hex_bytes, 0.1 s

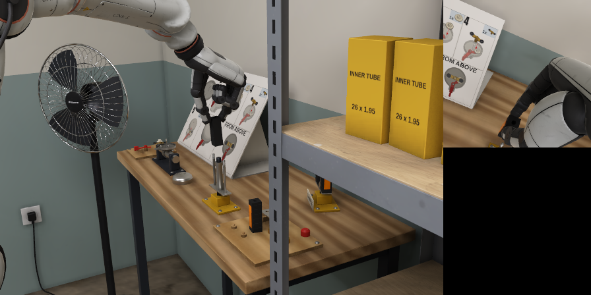R -27 284 1170, -11 97 24, 92 0 40, 7, tips 23 46 177, 22 85 178, 9 63 92, -14 60 82, -31 59 74. Camera 506, -1 30 95, 100 4 0

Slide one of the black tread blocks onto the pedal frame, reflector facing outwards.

7F98008158057FD7E7FFF800800800800800800800800800800800800800800800
